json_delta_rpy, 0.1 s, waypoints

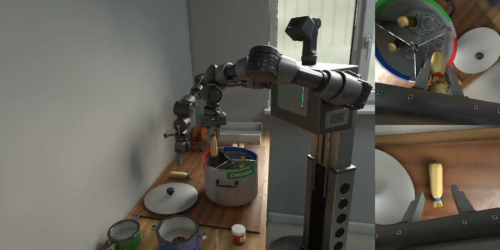R 646 -222 106, 16 -3 -99, -38 -93 -3, 54. L 530 7 285, 0 -3 -100, 99 -14 1, 28. Base. Camera 887 1012 709, -23 -92 -31, -96 26 -9

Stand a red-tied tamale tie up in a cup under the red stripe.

{"right": {"position": {"x": 12.1, "y": -1.2, "z": -23.0}, "rotation": {"roll": -2.3, "pitch": -1.9, "yaw": -9.5}}, "left": {"position": {"x": 1.2, "y": 1.3, "z": -9.6}, "rotation": {"roll": 1.4, "pitch": 0.3, "yaw": 2.6}, "grip": 0.22}, "base": {"forward": 0.1, "left": 0.0, "turn_left": 0.0}}
